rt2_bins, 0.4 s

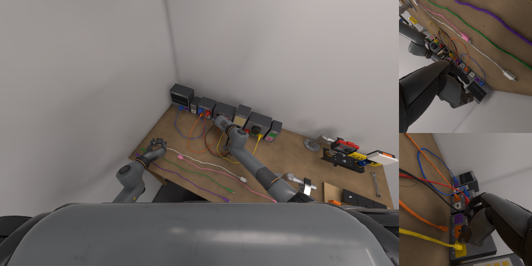R 608 -125 881, 66 -11 -75, 56 74 38, 12, tips 17 26 108, 26 65 109, 6 44 75, -13 40 67. L 446 216 944, 97 19 -15, -13 93 34, 15, tips 20 -27 123, 25 -68 125, 6 -48 119, -12 -33 68. Base. Head 0 58. Camera 114 -1 1548, 53 0 -85, 0 -100 0

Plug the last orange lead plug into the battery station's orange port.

0 127 128 128 127 129 127 237 128 132 128 127 118 125 128 128 128 128 128 128 128 128 128 128 128 128 215 128 128 128 128 128 128 128 128 128 128 128 128 128 128 128 128 128
